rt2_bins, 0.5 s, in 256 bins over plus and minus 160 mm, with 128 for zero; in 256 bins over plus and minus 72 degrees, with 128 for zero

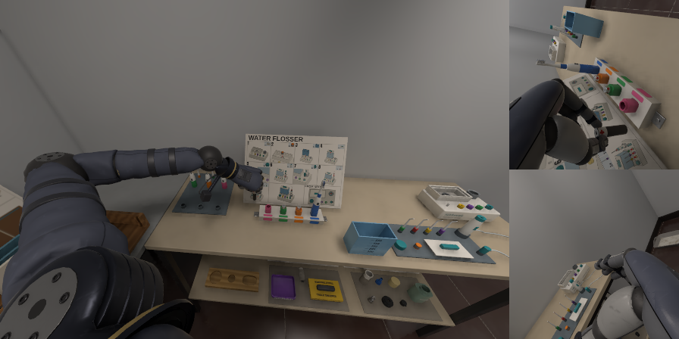R 339 -470 290, 71 67 -21, 69 -72 3, 96, tips 15 -12 123, 21 106 124, 4 106 125, -13 107 122, -28 104 102. L 497 319 136, 52 15 -84, -27 96 1, 3, tips 15 -33 124, 16 -57 126, 7 -45 63, -10 -42 56, -22 -42 51. Base. Head 36 36. Camera 122 51 567, 66 47 -59, 58 -81 0

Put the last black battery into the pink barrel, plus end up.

0 128 128 128 128 128 128 0 128 128 128 128 128 128 128 128 128 128 128 128 128 128 128 147 94 111 128 128 128 255 128 128 128 128 128 128 128 128 128 128 128 128 128 128 128 128 128 128 128 128
